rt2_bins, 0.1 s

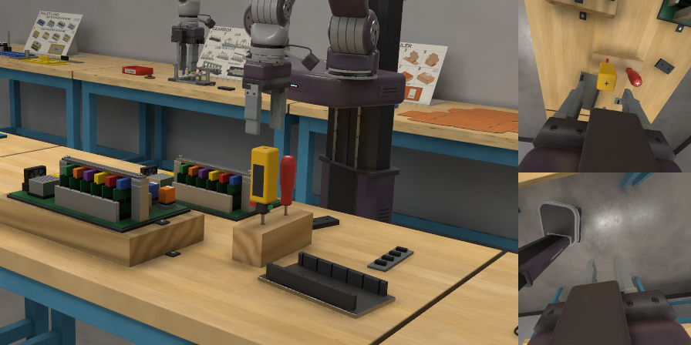R 154 -478 1131, 0 0 -100, 34 -94 0, 34. L 473 431 1132, 1 -1 -100, -94 -35 0, 68. Base. Camera 1322 1680 1415, -54 -81 -24, -83 55 4

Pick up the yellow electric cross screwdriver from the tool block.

0 128 128 128 128 128 128 163 127 128 124 129 129 130 70 128 128 128
